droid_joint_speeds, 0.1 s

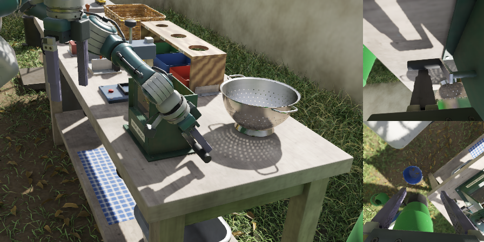R joints 95 -4 -78 83 94 -103 88, 290 56 267, 0 0 -100, 0 100 0, 80. L joints 58 29 -77 55 28 -65 88, 507 319 49, 44 44 -78, -71 71 0, 0. Torso joints 678. Camera 733 -570 568, -29 85 -44, 94 34 6

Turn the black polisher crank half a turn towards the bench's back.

[0.00, 0.00, 0.00, 0.00, 0.00, 0.00, 0.00, 0.00, -0.11, 0.04, -0.03, 0.32, -0.13, -0.19, 0.24, 1.00, 0.000]
